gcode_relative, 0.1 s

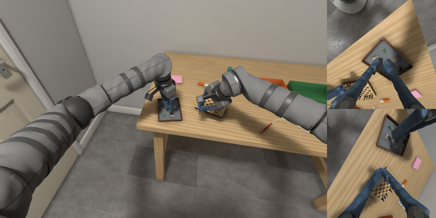R 673 -40 88, 38 31 -87, 60 64 48, 4. L 671 114 51, 13 -13 -98, 67 75 -1, 12. Camera 99 17 629, 68 15 -71, 21 -98 0

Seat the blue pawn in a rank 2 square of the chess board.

T1 G91 G1 X1.4 Y-1.9 Z-0.2 A-6.0 B-2.9 C9.1 S4.4
T2 G91 G1 X3.6 Y2.2 Z-0.5 A0.6 B0.7 C-0.1 S12.4
